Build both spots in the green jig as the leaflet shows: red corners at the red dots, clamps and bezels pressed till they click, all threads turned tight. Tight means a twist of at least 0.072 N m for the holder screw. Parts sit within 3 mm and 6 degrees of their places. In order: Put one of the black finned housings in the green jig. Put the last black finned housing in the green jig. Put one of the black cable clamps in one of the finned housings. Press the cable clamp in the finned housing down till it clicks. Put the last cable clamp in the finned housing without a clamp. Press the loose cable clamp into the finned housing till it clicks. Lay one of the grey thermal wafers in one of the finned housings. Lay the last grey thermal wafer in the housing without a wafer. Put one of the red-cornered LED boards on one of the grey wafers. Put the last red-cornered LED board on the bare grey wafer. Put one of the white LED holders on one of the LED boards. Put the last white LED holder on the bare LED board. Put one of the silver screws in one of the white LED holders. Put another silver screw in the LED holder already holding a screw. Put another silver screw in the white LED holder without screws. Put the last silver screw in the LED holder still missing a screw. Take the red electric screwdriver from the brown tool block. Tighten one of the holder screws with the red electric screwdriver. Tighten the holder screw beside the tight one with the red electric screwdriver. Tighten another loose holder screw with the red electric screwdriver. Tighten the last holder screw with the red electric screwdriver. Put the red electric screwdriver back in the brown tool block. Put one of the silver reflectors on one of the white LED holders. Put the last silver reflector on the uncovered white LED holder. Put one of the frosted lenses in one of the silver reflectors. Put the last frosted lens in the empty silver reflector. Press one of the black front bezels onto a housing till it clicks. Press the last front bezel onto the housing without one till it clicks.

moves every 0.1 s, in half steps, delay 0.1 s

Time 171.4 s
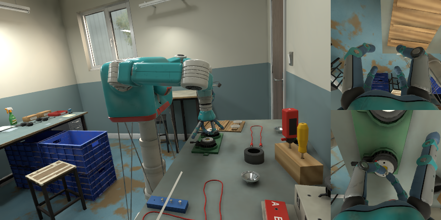C513 R543594495500600500547500412006t500490611i593500612m500510611r406500611e525513429 L568574605500600500541500409063t500539623i539500623m500462623r461500623e531500663

hold
hold
hold
hold
hold
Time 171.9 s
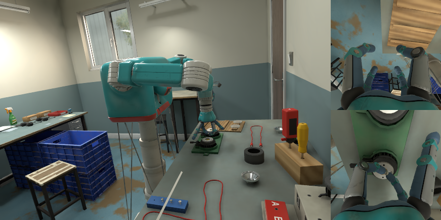C513 R544594495500600500548500412006t500490611i593500612m500510611r406500611e525514430 L568574605500600500541500409063t500539623i539500623m500462623r461500623e531500663

R496502507504500499500
R493508512508500500500
R495510510508498500500
R497510505
R498510501
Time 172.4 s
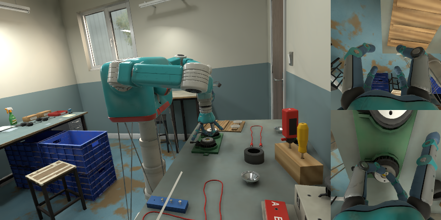C513 R543596497501600504548503413006t500490611i593500612m500510611r406500611e525516429 L568574605500600500541500409063t500539623i539500623m500462623r461500623e531500663

R498508501
hold
hold
hold
